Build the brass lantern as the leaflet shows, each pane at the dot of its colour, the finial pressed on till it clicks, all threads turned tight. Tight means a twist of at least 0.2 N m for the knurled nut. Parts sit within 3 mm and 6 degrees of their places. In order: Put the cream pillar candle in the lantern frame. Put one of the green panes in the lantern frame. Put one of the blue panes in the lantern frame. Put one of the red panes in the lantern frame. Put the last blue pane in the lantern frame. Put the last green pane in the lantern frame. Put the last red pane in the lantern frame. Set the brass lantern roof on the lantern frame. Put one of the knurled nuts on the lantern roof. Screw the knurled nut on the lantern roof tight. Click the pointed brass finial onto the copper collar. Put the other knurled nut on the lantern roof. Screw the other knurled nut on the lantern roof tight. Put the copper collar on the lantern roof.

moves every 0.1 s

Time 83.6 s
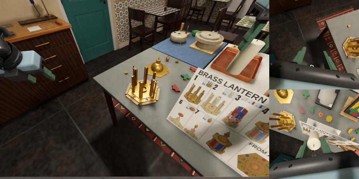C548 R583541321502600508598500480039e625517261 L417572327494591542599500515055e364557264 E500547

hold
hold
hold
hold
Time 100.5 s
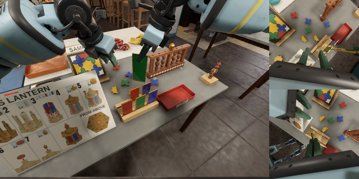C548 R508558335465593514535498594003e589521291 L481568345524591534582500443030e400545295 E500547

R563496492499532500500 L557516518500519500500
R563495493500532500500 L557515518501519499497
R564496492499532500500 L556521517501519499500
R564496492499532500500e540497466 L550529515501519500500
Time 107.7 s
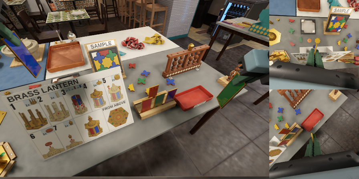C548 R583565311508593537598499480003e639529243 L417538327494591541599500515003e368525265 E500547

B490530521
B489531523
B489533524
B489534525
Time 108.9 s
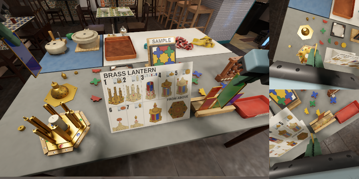C548 R583565311508593537598499480003e640529243 L417539328494591541599500515003e369525266 E500547

B488536525
B489535524
B489533524
B490531523
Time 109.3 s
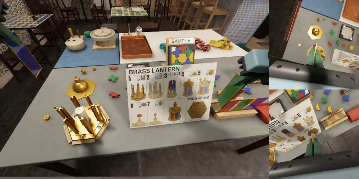C548 R583565311508593537598499480003e640529243 L417539328494591541599500515003e369525265 E500547

B490529521
B491528519
B492525518
B493522516
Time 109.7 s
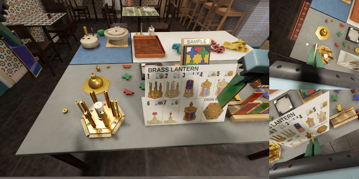C548 R583565311508593537598499480003e639529243 L417539328494591541599500515003e368525265 E500547

B494520514
B495517512
B496514510
B497510507
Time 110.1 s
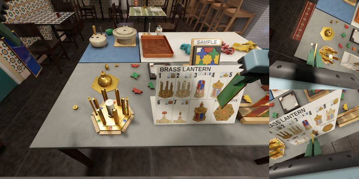C548 R583565311508593537598499480003e638529244 L417539328494591541599500515003e367525264 E500547

B498507505
B498504503
hold
hold
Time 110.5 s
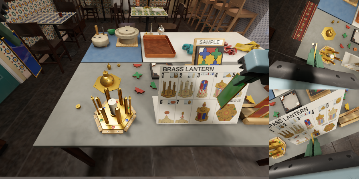C548 R583565311508593537598499480003e638529244 L417538328494591541599500515003e366525264 E500547

hold
hold
L500500500
hold
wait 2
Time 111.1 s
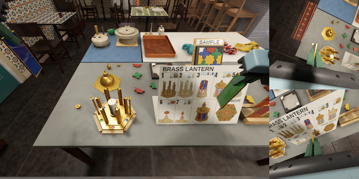C548 R583565311508593537598499480003e638529244 L417538328494591541599500515003e366525264 E500547

L512509503500505500500
L526520507500511500500
L538529510500517501500
L547534511500521500500
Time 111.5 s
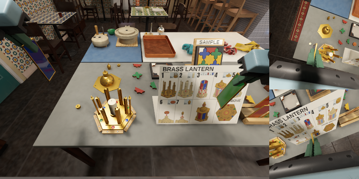C548 R583565311508593537598499480003e638529244 L427546330500591541600501500003e369528268 E500547

L551537512500522500500
L551537512501522500500e514511521
L550537511501522500500
L547535511501521500500
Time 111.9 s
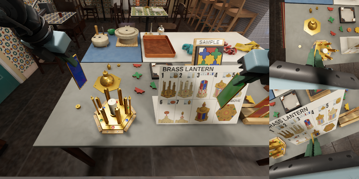C548 R583565311508593537598499480003e637529244 L449563334513591539594501466003e376533278 E500547

L539530509500517499500
L527520506500512499500
L513510503501507500500
hold
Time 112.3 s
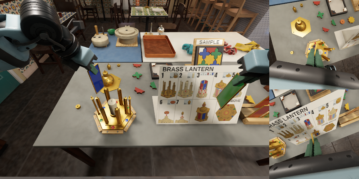C548 R583565311508593537598499480003e637529244 L462573337521591536586500449003e382538284 E500547

hold
L500499500
hold
hold
L500507498499501501500
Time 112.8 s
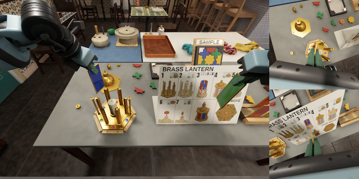C548 R583565311508593537598499480003e637529244 L462573337521591536586501448003e382538284 E500547

L500515497498502501500
L500516498
L499514499
L499516500
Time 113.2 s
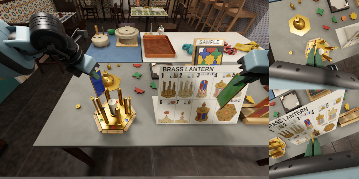C548 R583565311508593537598499480003e638529244 L462580336521592534585500447003e381541284 E500547

L499521500
L500529501e498510499
L500536501e499512499
L499539500
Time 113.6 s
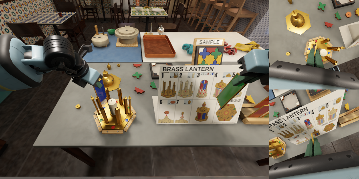C548 R583565311508593537598499480003e638529244 L462593336521592534585500447003e381546283 E500547

L499538500
L500535500500500501500
L500529500
L500522500
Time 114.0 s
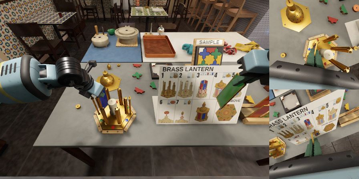C548 R583565311508593537598499480003e637529244 L462608336521592534585501447003e381553283 E500547

L500514500
L500507500
hold
hold
L499501501500500500513
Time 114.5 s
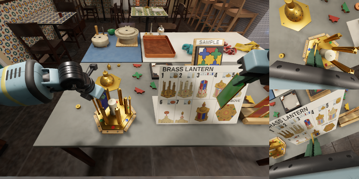C548 R583565311508593537598499480003e637529244 L462611336521592534585501447003e381555283 E500547

hold
hold
hold
hold
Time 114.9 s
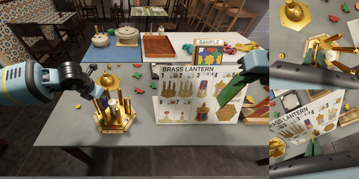C548 R583565311508593537598499480003e637529244 L462611336521592534585501447016e381555283 E500547

hold
hold
R486500499500497500500 L501486500
R470501497500495500500 L500471499
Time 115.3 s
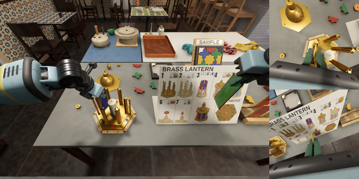C548 R578566311507593537599499483003e637529245 L462606336521592534585501447016e381554283 E500547

R455502495500492500500 L493464498500496500500e495480498
R446502494500490500500 L483463496500490499500
R441502494500489500500e473481536 L467464493500484499500
R440502495500489501500e467479536 L453469490500479500500
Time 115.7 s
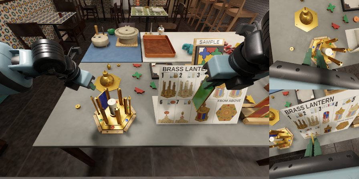C548 R558566309503592538600499496003e627521259 L454592334516591537591500460016e376546279 E500547

R440503498500489501500 L447471488501476500500
R440503502500488501500 L446471487501476499500
R442505507500488500500 L447472488500477499500
R443504512500489500500e454493532 L449473489500477500500
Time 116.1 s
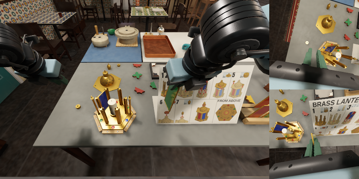C548 R528568311495593537599499516003e610516277 L427578329501591542600500499016e365542265 E500547

R444505517500489501500e453496528 L459479490500482500500
R445505521500489501500e455499524 L472485493500488500500
R447505525501488501500 L486492497500493500500
R449505528501489500500
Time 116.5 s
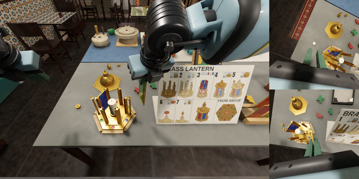C548 R504570321488593536595500532003e589515289 L417572327494591542599499515016e361540258 E500547

R451505529501489500500
R453505528501490501500
R463504522501492501500
R475502515500494500500
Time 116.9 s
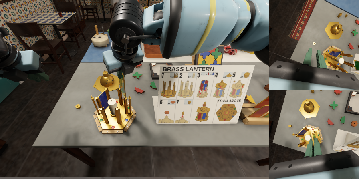C548 R486573332483593534589500545003e571520295 L417572327494591542599500515016e361540258 E500547

R488500509
hold
R501500501501500501500
hold
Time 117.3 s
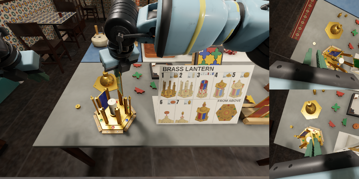C548 R484573334482592534589500546003e568521296 L417572327494591542599500515016e361540258 E500547

hold
R503506503500499499500
R505512506499498499500
R504513505
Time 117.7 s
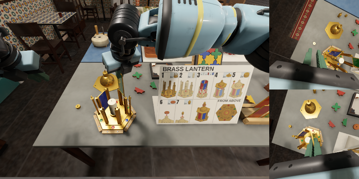C548 R485576335482593533588500548003e569522296 L417572327494591542599500515016e361540258 E500547

R502512503
R501516500
R500521500e500508502
R500529500e499509502
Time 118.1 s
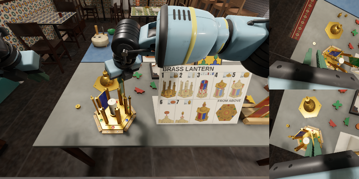C548 R486584336482593533588500548003e569526297 L417572327494591542599500515016e361540258 E500547

R500536500e500515503
R500539500
R500538500
R500533500
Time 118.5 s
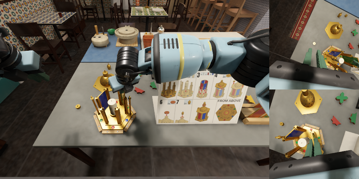C548 R486599335482593532588500548003e569534298 L417572327494591542599500515016e361540258 E500547

R500528500
R500522500
R500515500
R500507500
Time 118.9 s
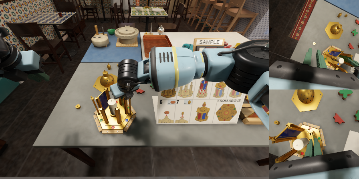C548 R486609336482593533588500548003e568540299 L417572327494591542599500515016e361540258 E500547

hold
hold
R500502500500500500513
hold
hold
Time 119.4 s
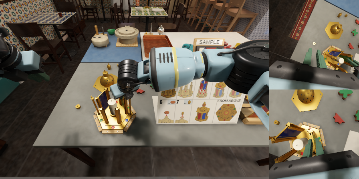C548 R486610336482593533588500548016e568540299 L417572327494591542599500515016e361540258 E500547

R500500500
hold
hold
hold
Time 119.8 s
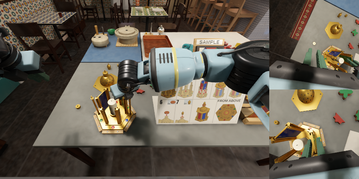C548 R486610336482593533588500548016e568540299 L417572327494591542599500515016e361540258 E500547

R500485500
R501469500
R504456499500503500500
R511454498500508500500e508471495
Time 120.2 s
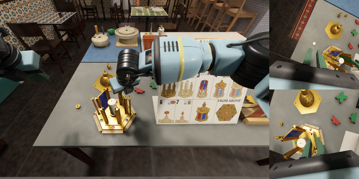C548 R486598335483593533589500546016e570534298 L417572327494591542599500515016e361540258 E500547

R532468495500514500500e524473492
R555485491500519500500
R566494490500521500500
R567496489500521500503
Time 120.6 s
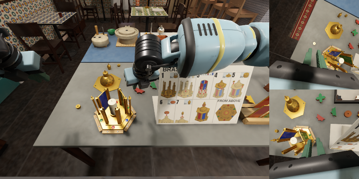C548 R507589332492592537598500522016e585526294 L417572327494591542599500515016e360540258 E500547

R567496489500521500500
R566496489500521499500e548494476
R567496489500521499500e544494473
R568496490500522500500
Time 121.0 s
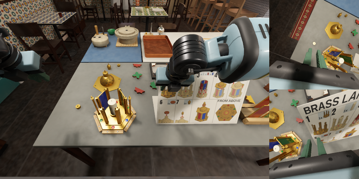C548 R532587327502592539600500494019e607524282 L417572327494591542599500515016e361540258 E500547

R568497492500522500500
R567496494500521499500
R567496495500521499500e535506464
R568496497500521499503e534507462
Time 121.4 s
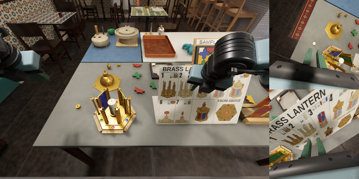C548 R566584322516592536591500458019e624526266 L417572327494591542599500515016e361540258 E500547

R567496499500520500500e528510464
R568496501500521500500e524509465
R567496502500521499500e518509471 L500501500
R567495504500520499500e514510475
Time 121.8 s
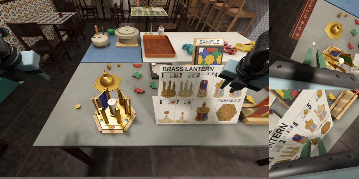C548 R595583321526592529574500432022e635531251 L417572327494591542599500515016e360540258 E500547

R567495506500520499500e511508479
R566496508500520499503e507505485
R565495510500520499500
R565495510500520499500
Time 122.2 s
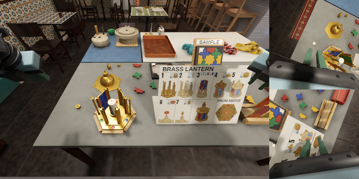C548 R624581324534592519550500413025e638534244 L417572327494591542599500515016e360540258 E500547

R565495510501519499500
R565496511501519499500
R565499511500520499500e493497513
R560507510500520499500e492496518
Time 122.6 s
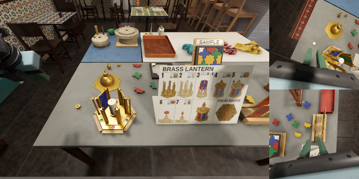C548 R654580328539592508521500402025e637534247 L417572327494591542599500515016e360540258 E500547

R542527507501517498500
R523546505501514498500
R510547503501510499500
R502535501501506499500
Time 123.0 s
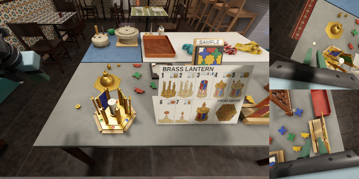C548 R666595329541591499499500400025e635538253 L417572327494591542599500515016e360540258 E500547

R499519500500503499500
hold
hold
hold
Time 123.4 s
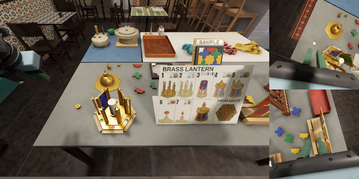C548 R666600329541591498496500400025e635539254 L417572327494591542599500515016e361540258 E500547

R504507504500499500500
R509515507
R510521505
R510522502
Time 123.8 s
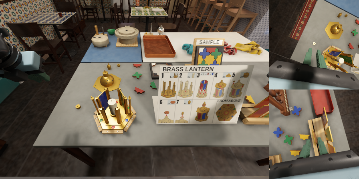C548 R669606331541591498497500400025e633541257 L417572327494591542599500515016e361540258 E500547

R509520500
R507516500
R504509500
hold
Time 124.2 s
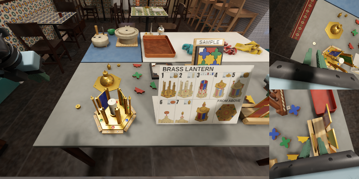C548 R672613331541591498497500400025e632544259 L417572327494591542599500515016e360540258 E500547

hold
R500500500500499500475
hold
hold
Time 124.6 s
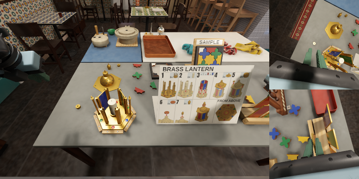C548 R673613331541591499498500400004e632544259 L417572327494591542599500515016e361540258 E500547

hold
hold
hold
R500487500
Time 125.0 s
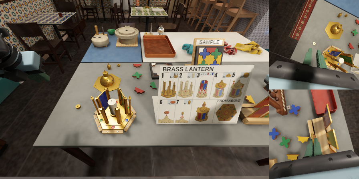C548 R673612331541591499498499400003e632544259 L417572327494591542599500515016e361540258 E500547

R500472500
R500459500500496500500e504483492
R499451501500492500500e504479489
R500442501500489500500
